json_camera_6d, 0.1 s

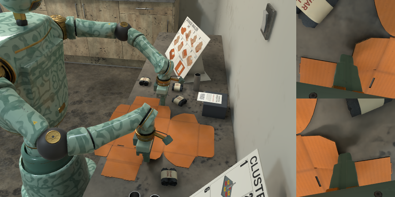R -5 230 917, 3 82 58, -21 57 -80, 0. L 74 24 1202, 1 80 59, -22 58 -78, 0. Base. Camera 758, -2 -81 -58
{"right": {"position": [-0.005, 0.230, 0.917], "rotation": [0.978, 0.099, -0.184, -0.207, 0.570, -0.795], "gripper": 0.000}, "left": {"position": [0.074, 0.024, 1.202], "rotation": [0.977, 0.120, -0.179, -0.215, 0.582, -0.784], "gripper": 0.000}, "base": [0.000, 0.000, 0.000]}

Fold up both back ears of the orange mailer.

{"right": {"position": [-0.006, 0.230, 0.913], "rotation": [0.979, 0.098, -0.181, -0.204, 0.579, -0.789], "gripper": 0.000}, "left": {"position": [0.074, 0.020, 1.202], "rotation": [0.976, 0.122, -0.179, -0.217, 0.573, -0.790], "gripper": 0.000}, "base": [0.000, 0.000, 0.000]}
